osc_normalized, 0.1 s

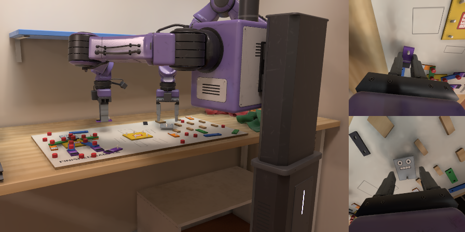R 450 -31 54, 0 0 -100, -67 -74 0, 64. L 577 202 63, 1 0 -100, -93 37 -1, 25. Base. Camera -518 833 321, 72 -67 -19, -68 -73 1

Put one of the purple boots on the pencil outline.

[0.000, 0.000, 0.000, 0.000, 0.000, 0.000, -0.36, -0.159, 0.001, 0.003, -0.003, 0.002, 0.285, 1.00, 0.000, 0.000, 0.000]
